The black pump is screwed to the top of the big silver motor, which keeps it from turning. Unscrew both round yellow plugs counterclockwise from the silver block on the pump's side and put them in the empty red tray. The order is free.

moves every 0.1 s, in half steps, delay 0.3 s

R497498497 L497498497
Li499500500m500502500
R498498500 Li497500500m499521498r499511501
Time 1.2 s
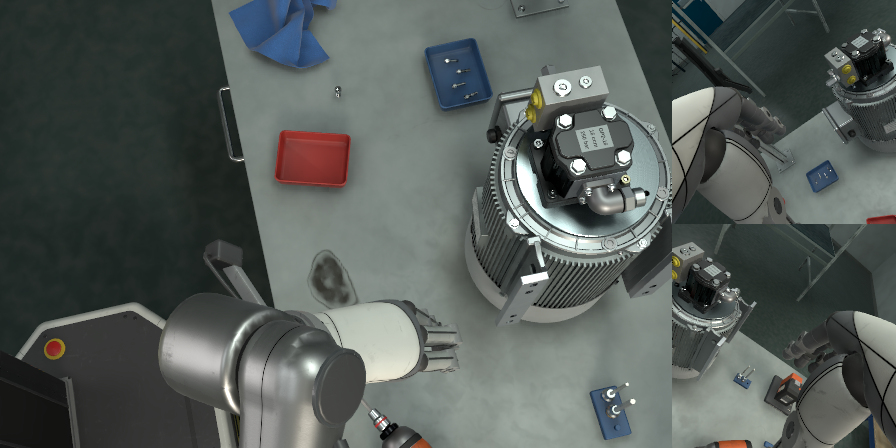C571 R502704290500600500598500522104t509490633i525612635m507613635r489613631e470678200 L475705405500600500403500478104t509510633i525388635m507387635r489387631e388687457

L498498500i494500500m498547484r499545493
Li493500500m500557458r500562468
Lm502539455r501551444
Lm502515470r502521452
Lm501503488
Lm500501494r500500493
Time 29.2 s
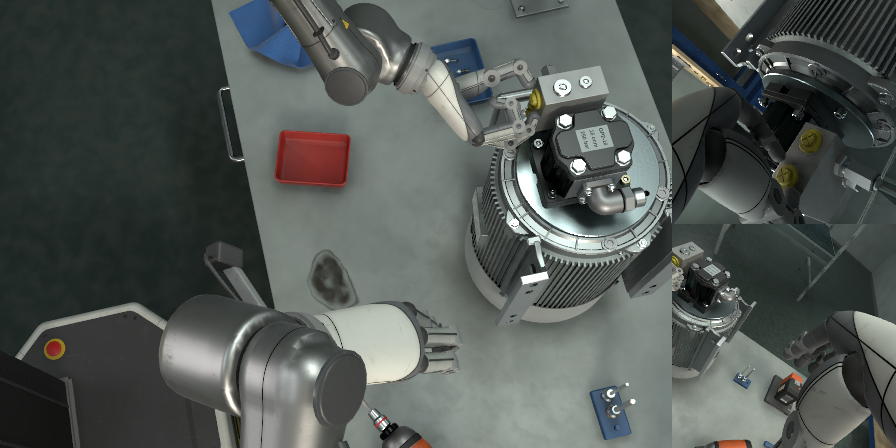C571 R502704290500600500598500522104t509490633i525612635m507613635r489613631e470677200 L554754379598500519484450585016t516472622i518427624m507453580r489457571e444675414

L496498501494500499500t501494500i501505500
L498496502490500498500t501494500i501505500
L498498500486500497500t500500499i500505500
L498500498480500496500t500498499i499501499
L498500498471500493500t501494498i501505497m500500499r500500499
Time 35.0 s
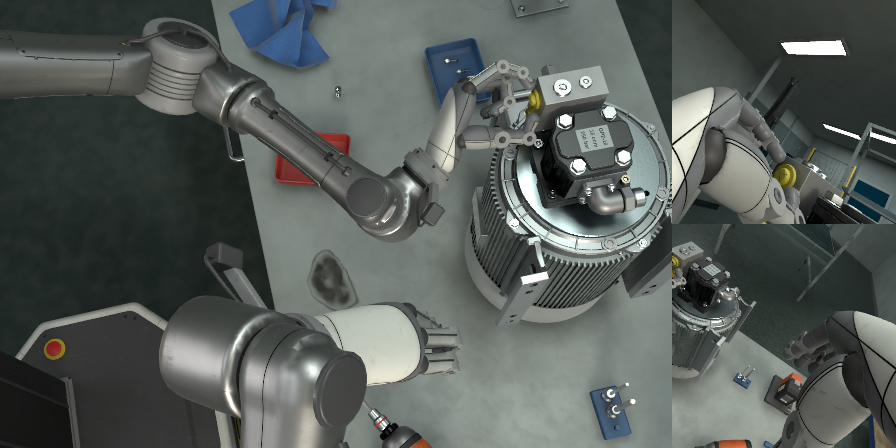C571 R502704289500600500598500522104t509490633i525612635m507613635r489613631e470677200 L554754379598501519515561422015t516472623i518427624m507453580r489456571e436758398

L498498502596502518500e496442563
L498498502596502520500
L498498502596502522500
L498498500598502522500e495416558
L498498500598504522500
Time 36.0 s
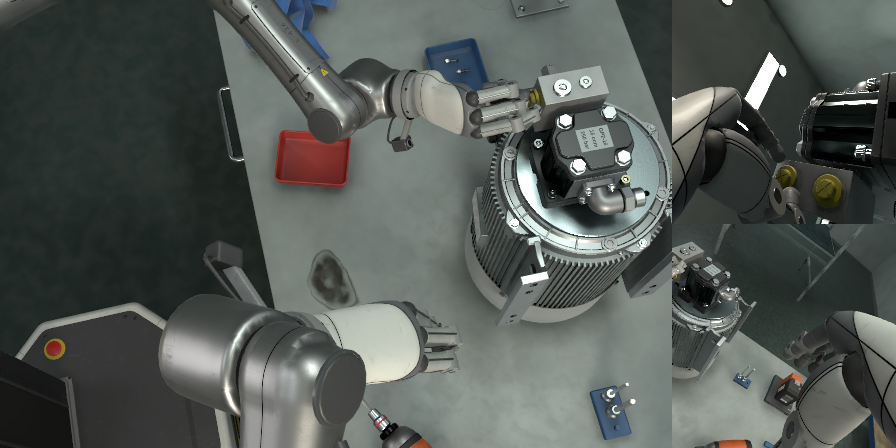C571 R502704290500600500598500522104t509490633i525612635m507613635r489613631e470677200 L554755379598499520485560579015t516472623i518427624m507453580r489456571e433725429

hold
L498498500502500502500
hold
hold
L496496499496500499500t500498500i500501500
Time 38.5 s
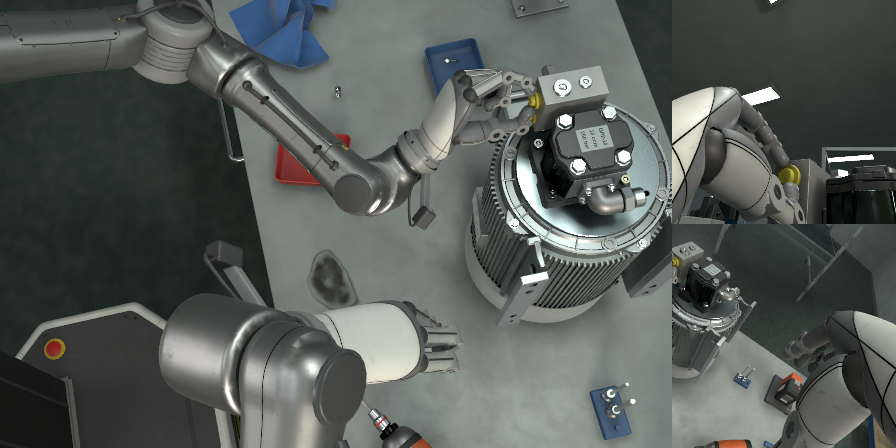C571 R502704290500600500598500522104t509490633i525612635m507613635r489613631e470677200 L553754380598501519510583445008t517468623i519433624m507453575r489455566e434755406

L498496500400500479500
R498498502 L498496500400500479500t501491497i501508496m500500497r500500498e505514458
L498496500400500479500
L498496500400500479500t501490497i501510496m500499498r500499498e500512463
L498498500404500480500t501489497i502511496m500499498r500499498
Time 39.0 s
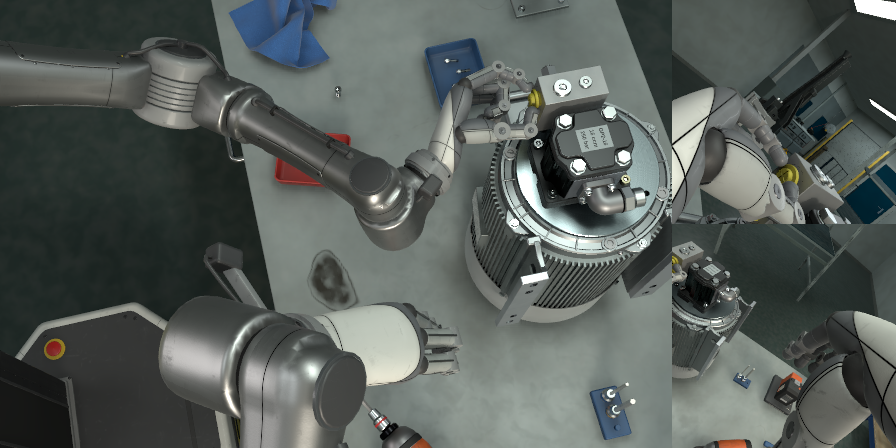C571 R502704289500600500598500522104t509490633i525612635m507613635r489613631e470677200 L553754379598500519519504402008t517467623i519432624m507453573r489455565e436762391

L498498500422500484500t501489496i502512495m500499498r500499498
L498498500445500490500t501488496i502513495m500500498e501506486
L498498500471500493500
hold
Lt501488496m500499499r500499499
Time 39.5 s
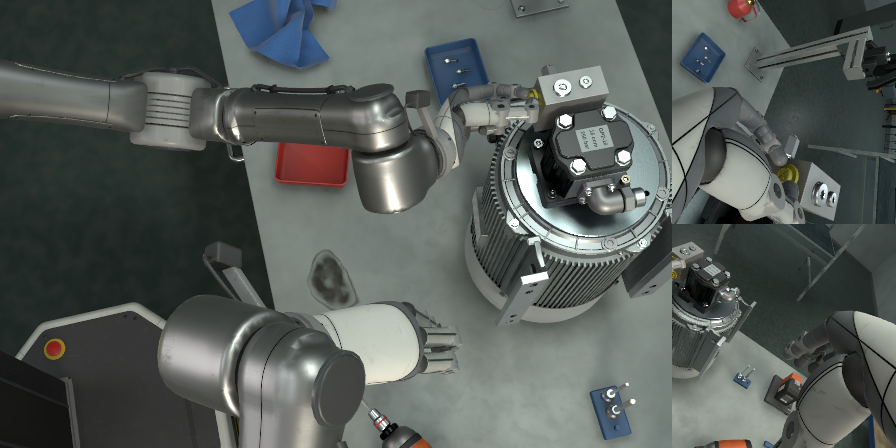C571 R502704289500600500598500522104t509490633i525612635m507613635r489613631e470677200 L553754379598500519514429431008t517466623i518432624m507452570r489454562e434766383

hold
Lt501491497i502510496m500500499r500500499
L500498498504500501500t500497499i500503499m500501500r500501500
L498498498506500501500t500501500i500499500m500501501r500501501
L498498498508502502500
L498498500512502503500t500502500i500499500
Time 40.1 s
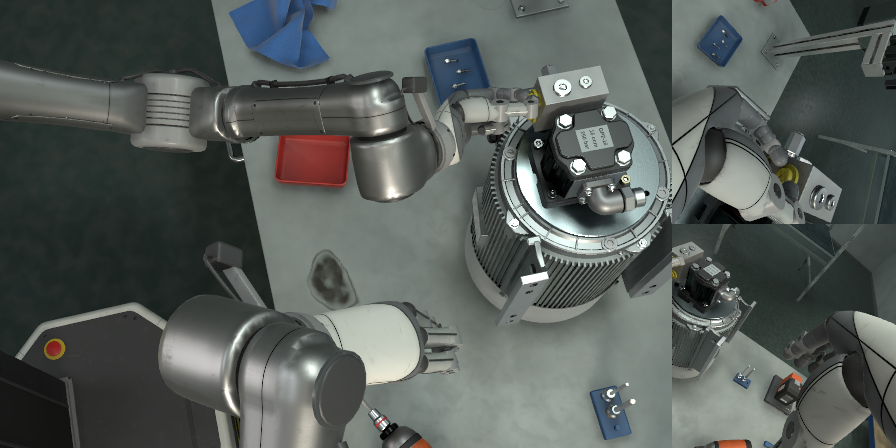C571 R502704289500600500598500522104t509490633i525612635m507613635r489613631e470677200 L553754380598500519512423437008t517466623i518432624m507451568r489453561e434767382

L498496502516500502500t500502500i500499500
L498496502524500503500t499504500i499497500
L498496502538500506500t499504500i499495500
L498498502551500510500i499495500
L498498502571500514500t500502500i500498500m500500502r500501502e510480521
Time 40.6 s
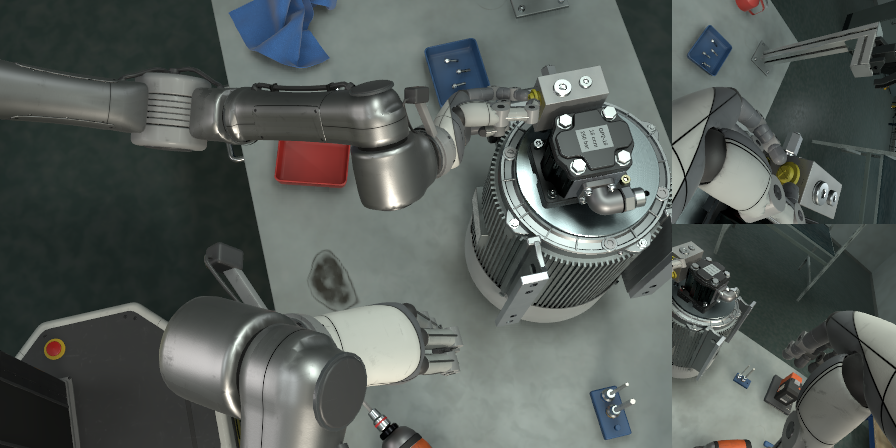C571 R502704289500600500598500522104t509490633i525612635m507613635r489613631e470677200 L553754379598500519513430430011t517468623i518430624m507452569r489454562e434767383

L498498502586500517500i500501500m500501506r500501505
L497496503592500519500i500502500m500501508r500501506e510478529
L496498501594498519500m500500507r500501506
L498498502595500517500m500500505r500501504e505480532
L498498500593502517500t500499500r500501503
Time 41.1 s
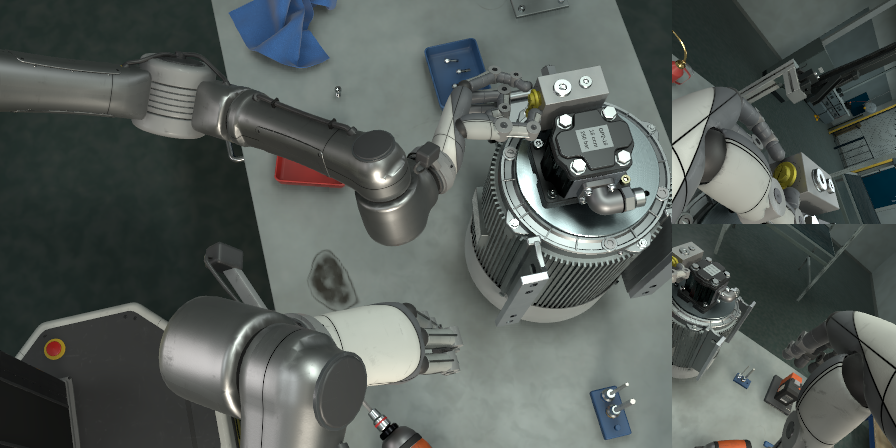C571 R502704289500600500598500522104t509490633i525612635m507613635r489613631e470677200 L554754379598501518518486403016t516472623i517426624m507453573r489455565e435764387

L495500503593500517500e500476543
L496500501595500517500
L498498502594500519500
L498498502594502519500e495462556
L498498502594502519500
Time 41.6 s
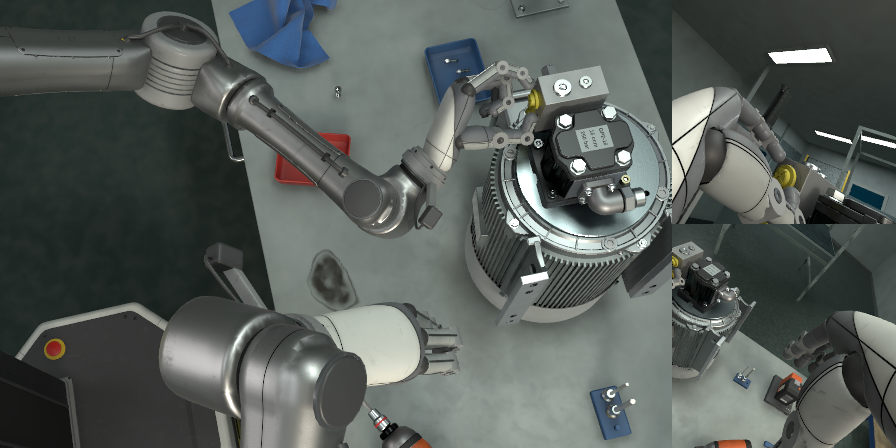C571 R502704289500600500598500522104t509490633i525612635m507613635r489613631e470677200 L553754379598500519514568428015t516471623i517427624m507453580r489457571e436759398

L498498502594502519500e497446561
L496500499592502519500
L498498502592502519500e497428561
L498498502594504519500
L498496502592504521500
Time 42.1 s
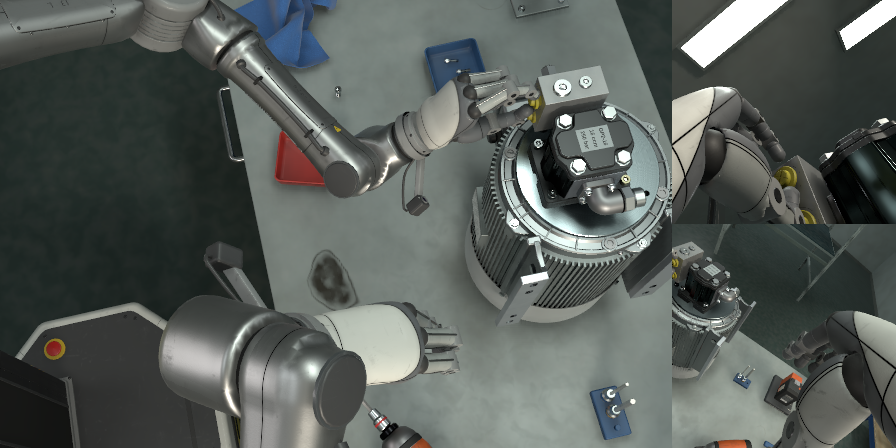C571 R502704289500600500598500522104t509490633i525612635m507613635r489613631e470677200 L554754379598500520498600507015t516471623i517427624m507453580r489457571e434748414

L496496501574502517500e500426535
L496496499553502512500
L498496498527502508500
hold
hold
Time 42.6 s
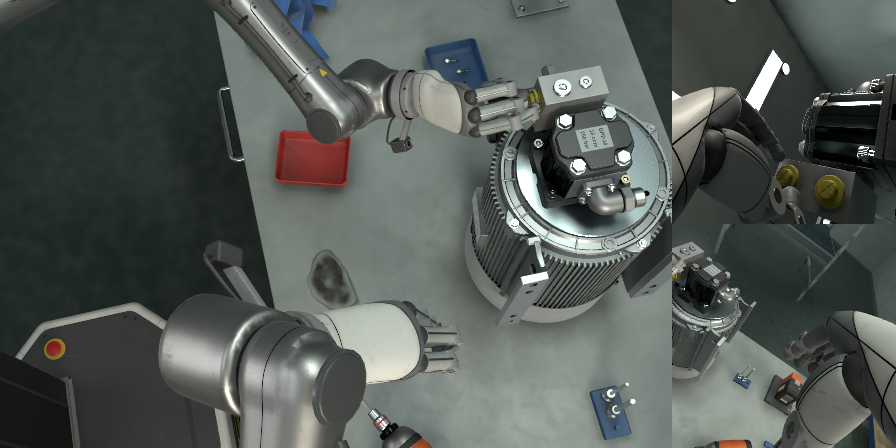C571 R502704290500600500598500522104t509490633i525612635m507613635r489613631e470677200 L553754379598499520486565575015t516471623i517427624m507453580r489457571e432729428

L498498500500500500500
hold
hold
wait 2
L496496499498500500500t501496500i501504500
L496496499496500499500t501494500i501505500
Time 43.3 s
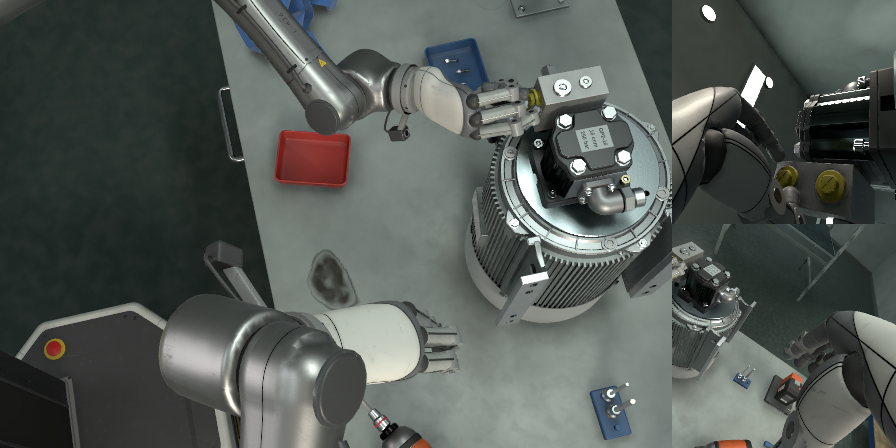C571 R502704289500600500598500522104t509490633i525612635m507613635r489613631e470677200 L554754379598500519484559579015t516471623i517427624m507453580r489457571e432725430

L498498502494500499500t501494500i501505500
L498498500490500498500t500500499i500505500
L498496498486500497500i500505500
L498496498482500496500t501496499i500502499
L498498500471500493500t501491498i501503498m500500498r500499498
L498498500455500490500m500500497r500500497
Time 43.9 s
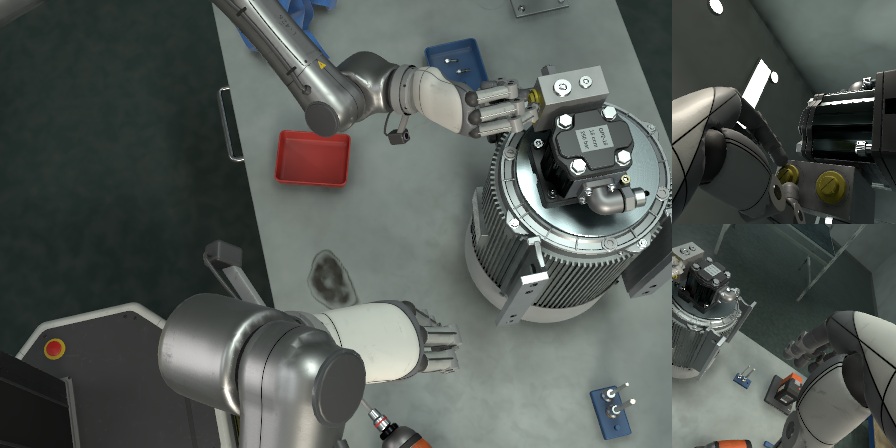C571 R502704290500600500598500522104t509490633i525612635m507613635r489613631e470677200 L553754379598500519485563576009t517468623i518433624m507453580r489457571e432726429

L498498498431500487500t501491498i500504498m500500497r500500497e512564456
L499496496410500482500t501491498i500505498m500500497r500500497
L499496496398500479500t501490498m500500497r500500497e515582425
L499496496397498477500t501490497m500500497r500499497
L499496496397498477500t501489497i501506498m500500497e517564416
